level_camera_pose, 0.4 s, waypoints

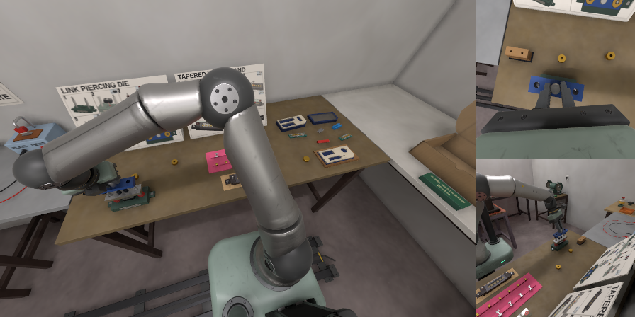R -409 450 256, -21 90 38, 87 0 49, 19. Base. Camera 585, 0 79 62, 100 0 0
R398612314479590538587500549019 B500500500

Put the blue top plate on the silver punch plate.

R398619314479590538587500549000
